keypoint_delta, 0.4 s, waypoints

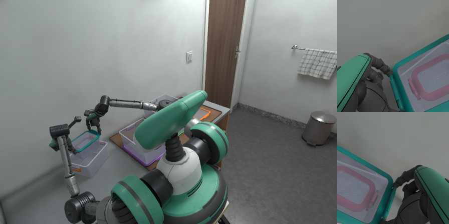R -477 649 855, -7 99 -14, -87 1 49, 46, tips 14 5 125, 15 88 126, 6 45 63, -10 43 56, -22 42 51. L -562 652 710, 8 99 13, 87 -1 -49, 47, tips 13 -3 124, 15 -85 125, 6 -45 62, -10 -43 56, -22 -42 50. Base. Camera 866, -3 54 84, 100 6 0

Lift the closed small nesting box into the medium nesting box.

R475505523493500513513499483t500511500i501488500m500500501r500500501l500500500 L503505512485500518505499488t504484500i502515499m500500500r500500500l500500500 B500500500
